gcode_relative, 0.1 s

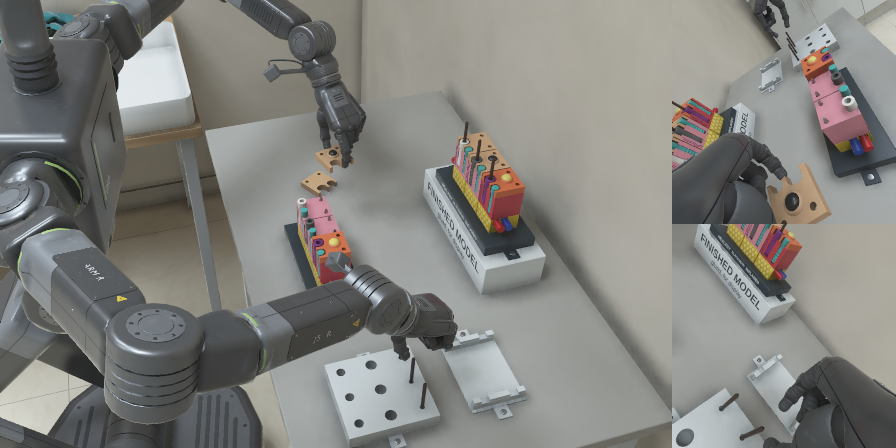R 547 -262 124, 0 1 -100, 85 53 1, 17, tips 15 25 124, 15 69 126, 6 44 74, -10 40 66, -21 39 59. L 458 215 135, 0 1 -100, -48 87 1, 33, tips 15 -14 124, 16 -79 125, 6 -45 63, -10 -43 56, -22 -42 51. Base. Camera 381 -965 1037, 5 73 -68, 100 -7 -1

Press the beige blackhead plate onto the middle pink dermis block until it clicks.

T1 G91 G1 X0.0 Y0.0 Z0.0 A0.0 B0.0 C0.0 S16.6
T2 G91 G1 X0.0 Y-11.4 Z1.3 A-0.1 B0.0 C-7.2 S17.7
